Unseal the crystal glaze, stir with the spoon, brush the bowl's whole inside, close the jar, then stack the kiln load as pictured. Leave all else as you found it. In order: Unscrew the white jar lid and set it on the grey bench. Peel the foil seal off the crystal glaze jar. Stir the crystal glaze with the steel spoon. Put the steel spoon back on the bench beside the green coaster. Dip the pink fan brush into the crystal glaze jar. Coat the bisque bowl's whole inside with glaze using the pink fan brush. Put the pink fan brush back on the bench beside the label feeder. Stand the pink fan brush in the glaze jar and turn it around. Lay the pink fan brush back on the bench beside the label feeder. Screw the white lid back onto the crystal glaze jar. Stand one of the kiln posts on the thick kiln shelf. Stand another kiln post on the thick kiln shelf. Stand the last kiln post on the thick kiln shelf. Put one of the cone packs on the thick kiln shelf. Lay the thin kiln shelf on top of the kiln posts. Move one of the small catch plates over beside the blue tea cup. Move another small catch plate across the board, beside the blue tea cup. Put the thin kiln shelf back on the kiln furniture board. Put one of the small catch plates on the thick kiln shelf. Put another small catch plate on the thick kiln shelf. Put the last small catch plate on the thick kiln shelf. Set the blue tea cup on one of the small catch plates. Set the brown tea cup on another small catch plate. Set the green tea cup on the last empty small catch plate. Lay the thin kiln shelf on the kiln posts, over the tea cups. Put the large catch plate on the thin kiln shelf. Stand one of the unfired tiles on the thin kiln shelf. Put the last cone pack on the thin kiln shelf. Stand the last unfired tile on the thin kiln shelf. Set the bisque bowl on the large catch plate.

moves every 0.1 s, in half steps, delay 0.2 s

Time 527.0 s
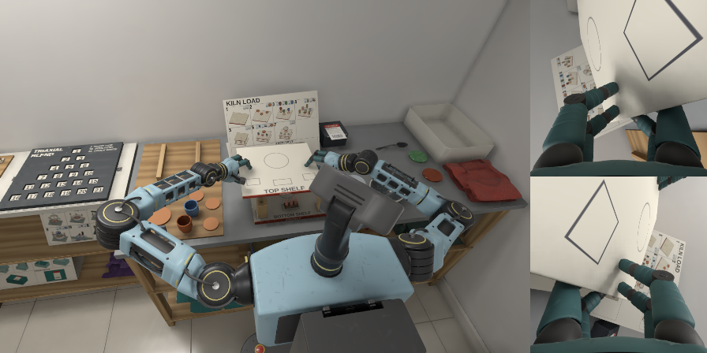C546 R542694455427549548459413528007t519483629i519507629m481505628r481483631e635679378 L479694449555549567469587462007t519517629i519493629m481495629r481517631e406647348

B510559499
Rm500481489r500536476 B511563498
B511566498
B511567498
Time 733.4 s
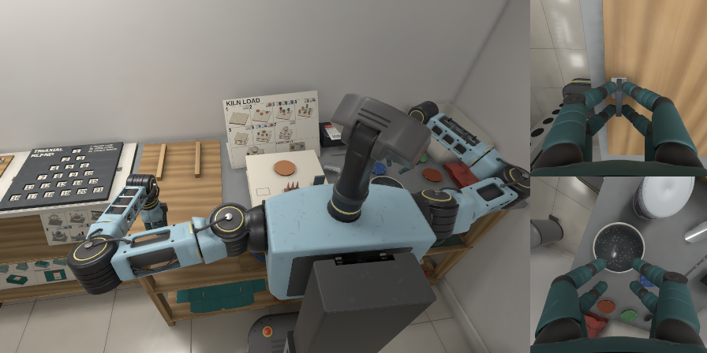C546 R625683443500600500438500578032t519476631i519524631m481524631r481476631e663642378 L410717395500600500485500599003t519511630i519491631m481490631r481510631e416642321

L501478499
L501460499
L501448499e504508490
L501456499
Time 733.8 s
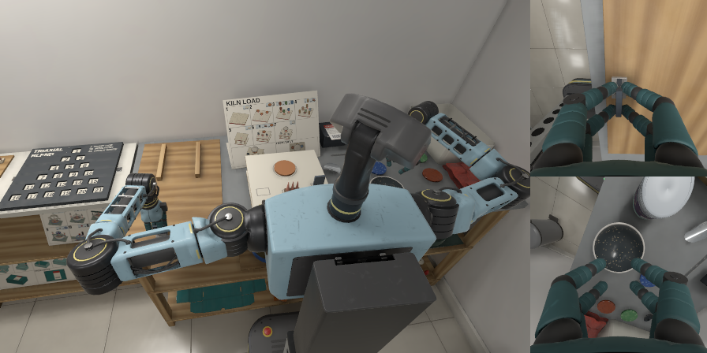C546 R625683443500600500438500578032t519476631i519524631m481524631r481476631e663642378 L410714395500600500485500599003t519510630i519491630m481490631r481510630e416642320

L500476497
hold
hold
hold
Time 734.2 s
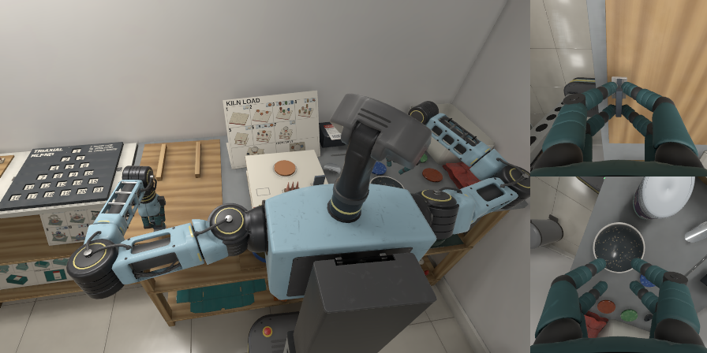C546 R625683443500600500438500578032t519476631i519524631m481524631r481476631e663642378 L410708395500600500485500599003t519510630i519491630m481490631r481510630e416643319

hold
hold
hold
hold
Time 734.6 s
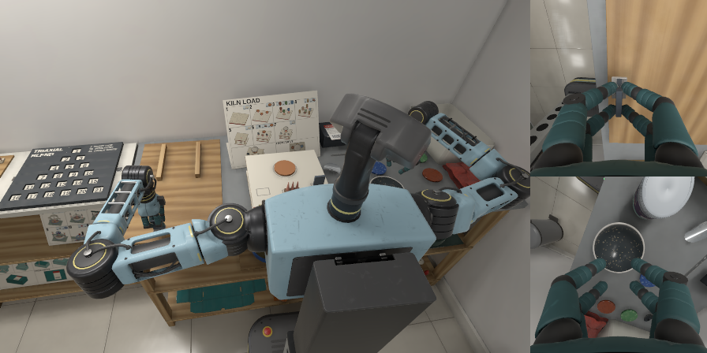C546 R625683443500600500438500578032t519476631i519524631m481524631r481476631e663642378 L410708395500600500485500599003t519510630i519491630m481490631r481510630e416643319

L529464510
L558432519
L587420529
L601430534
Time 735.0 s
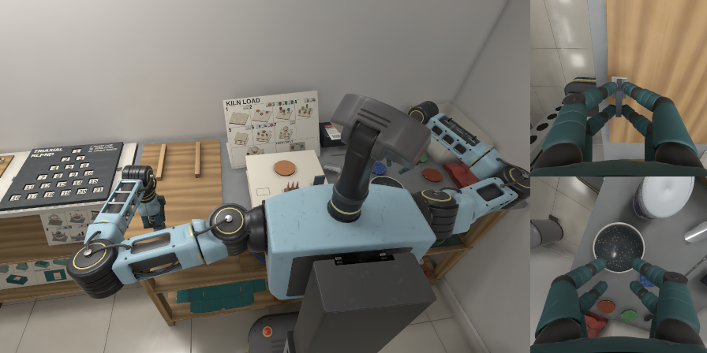C546 R625683443500600500438500578032t519476631i519524631m481524631r481476631e663642378 L413705396500600500485500599003t519510630i519491630m481490631r481510630e416643320

L611446538
L617456540
L620466540
L621472541
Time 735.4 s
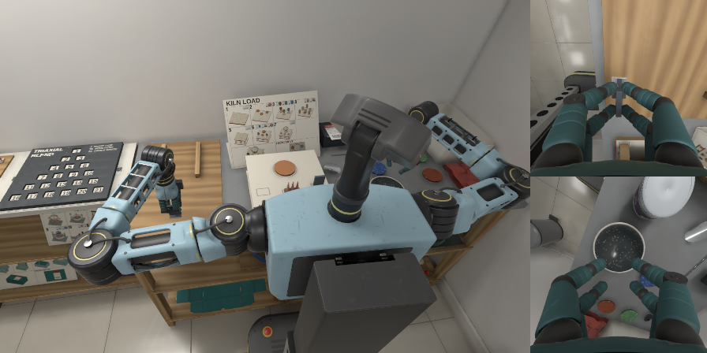C546 R625683443500600500438500578032t519476631i519524631m481524631r481476631e663642378 L431693403499600500485500599003t519510630i519491630m481491631r481510630e414640330

L623478543
L624480541e510470608
L624484541e519466614
L624488541
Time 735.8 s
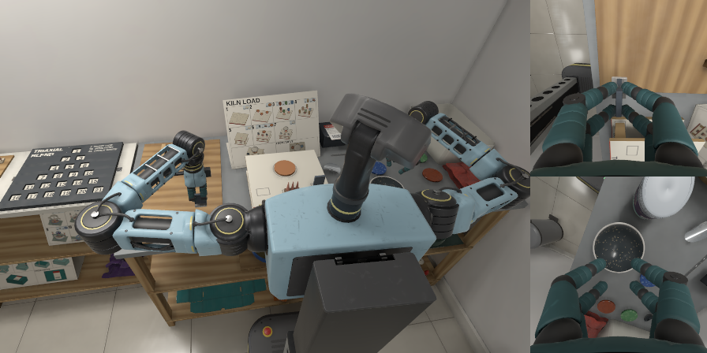C546 R625683443500600500438500578032t519476631i519524631m481524631r481476631e663642377 L455688412499600500485500599003t519510630i519491630m481491631r481510630e414636348

L624492541
L626496543
L626500543
L621504541
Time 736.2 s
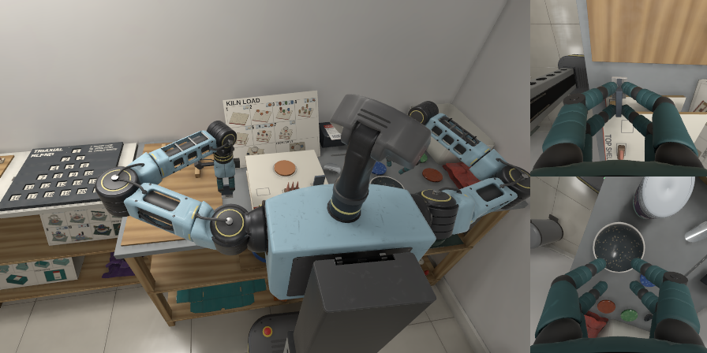C546 R625683443500600500438500578032t519476631i519524631m481524631r481476631e663642377 L475687419499600499485500599003t519510630i519491630m481491631r481510630e420630370

L608516535
L589528529e562498572
L555534517
L524534506
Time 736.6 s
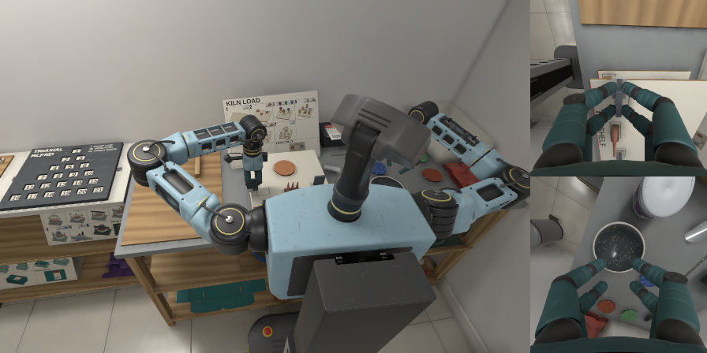C546 R625683443500600500438500578032t519476631i519524631m481524631r481476631e663642377 L497689427499600499485501599003t519510630i519491630m481491631r481510630e433628387

L504524498
hold
hold
L499500499
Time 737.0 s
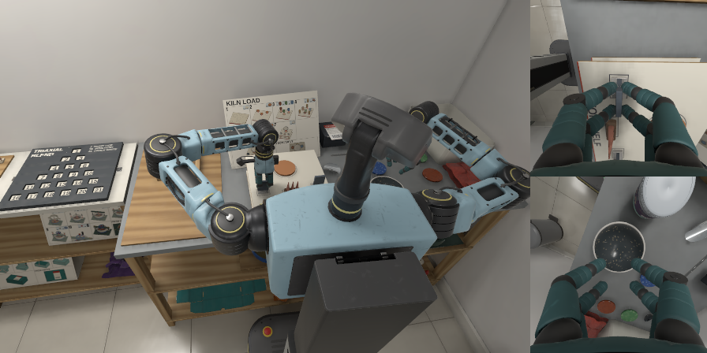C546 R625683443500600500438500578032t519476631i519524631m481524631r481476631e663642377 L501694428500600500485500599003t519510630i519491630m481491630r481510630e435629389

hold
Lt500495498i500509496m500509496r500490496
Lt500498500i500503499m500504499r500496499
Lt500501500i500499500m500499500r500501500
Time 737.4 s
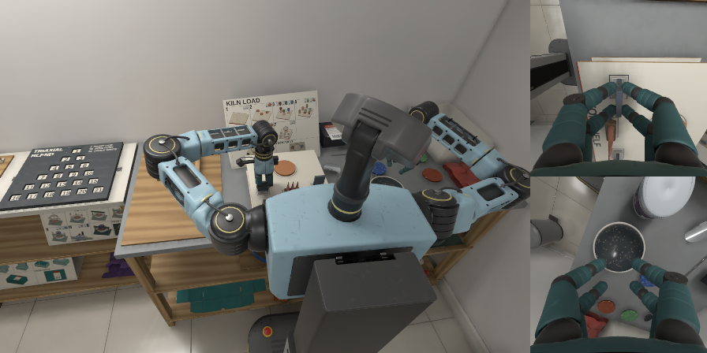C546 R625683443500600500438500578032t519476631i519524631m481524631r481476631e663642377 L501694428500600500485500599003t519510630i519491630m481491630r481510630e435629389

Lt500503500i500497500m500497500r500503500
Lt500505500i500495500m500495500r500505500
Lt500507500i500492500m500493500r500507500
Lt500504500i500494500
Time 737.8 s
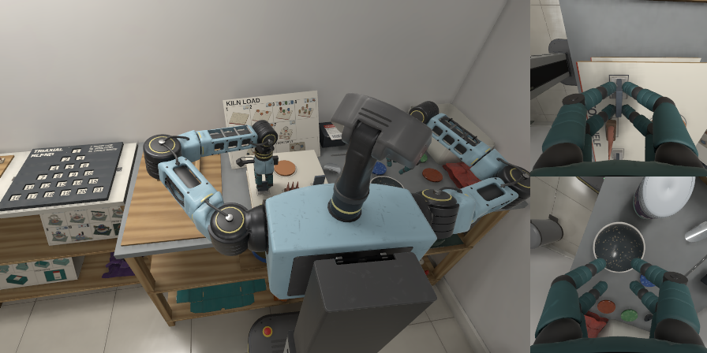C546 R625683443500600500438500578032t519476631i519524631m481524631r481476631e663642377 L501694428500600500485500599009t519513630i519488631m481488631r481513631e435629389

hold
Lt500500501
L499488499
L499474499
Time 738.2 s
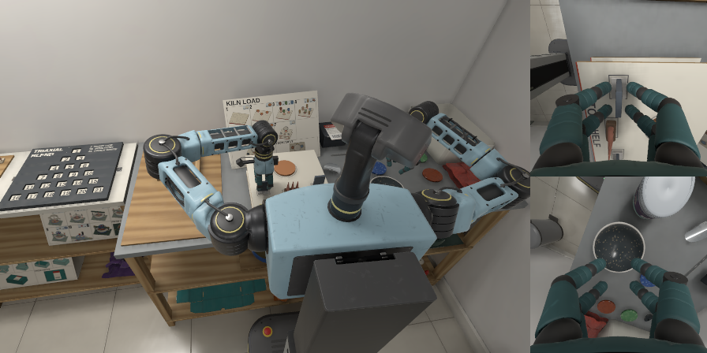C546 R625683443500600500438500578032t519476631i519524631m481524631r481476631e663642377 L501694428500600500485500599019t519518630i519483631m481482631r481518631e435629389

L499454499
L500444497
L500454497
hold
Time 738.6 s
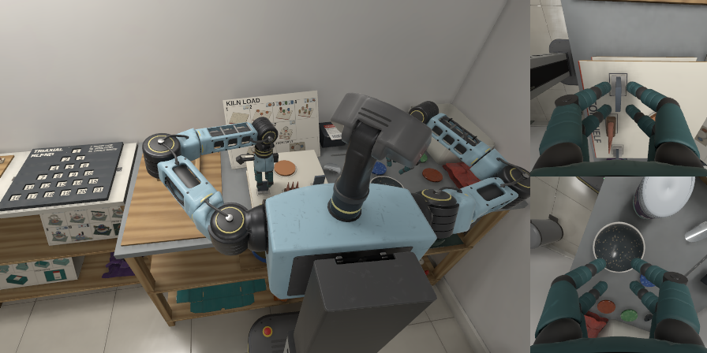C546 R625683443500600500438500578032t519476631i519524631m481524631r481476631e663642377 L501689428500600500485500599019t519518631i519482631m481482631r481518631e435627389

hold
hold
hold
hold
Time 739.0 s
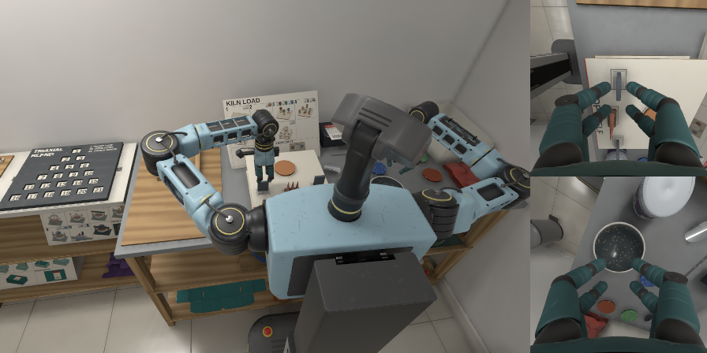C546 R625683443500600500438500578032t519476631i519524631m481524631r481476631e663642377 L501684428500600500485500599019t519518631i519482631m481482631r481518631e435626389

hold
L496500496
hold
hold
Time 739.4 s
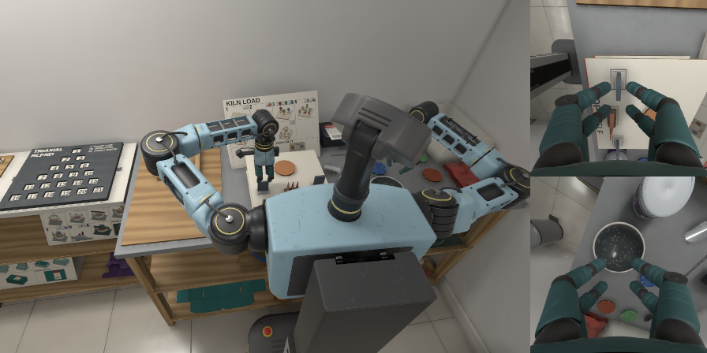C546 R625683443500600500438500578032t519476631i519524631m481524631r481476631e663642377 L501684428500600500485500599019t519518631i519482631m481482631r481518631e435626389

hold
L500498497
hold
hold
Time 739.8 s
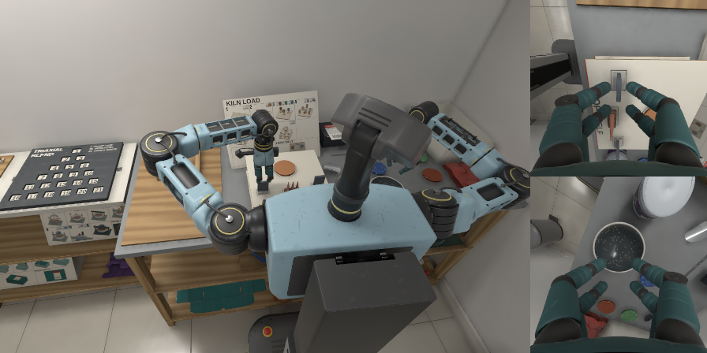C546 R625683443500600500438500578032t519476631i519524631m481524631r481476631e663642377 L500684428500600500485500599019t519518631i519482631m481482631r481518631e435626388

hold
hold
hold
hold
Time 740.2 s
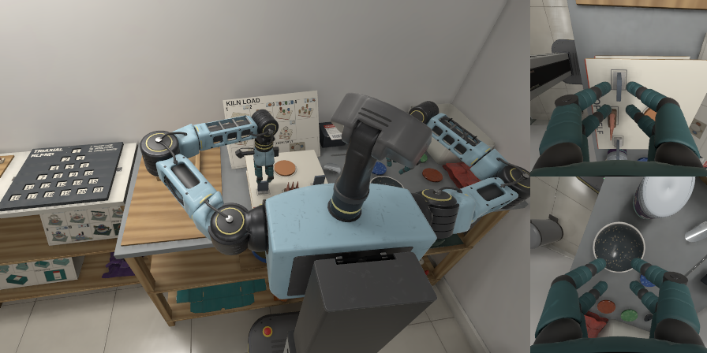C546 R625683443500600500438500578032t519476631i519524631m481524631r481476631e663642377 L500684428500600500485500599019t519518631i519482631m481482631r481518631e435626388

hold
hold
hold
hold
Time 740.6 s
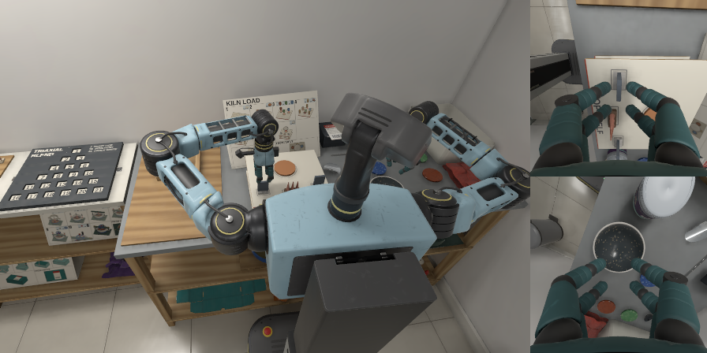C546 R625683443500600500438500578032t519476631i519524631m481524631r481476631e663642377 L500684428500600500485500599019t519518631i519482631m481482631r481518631e435626388

hold
hold
hold
hold
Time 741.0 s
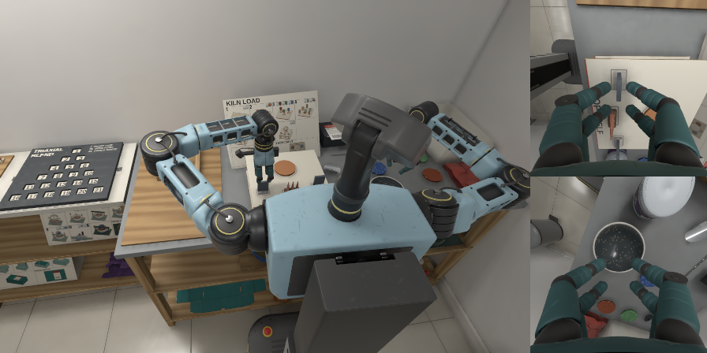C546 R625683443500600500438500578032t519476631i519524631m481524631r481476631e663642377 L500684428500600500485500599019t519518631i519482631m481482631r481518631e435626388

hold
hold
hold
hold
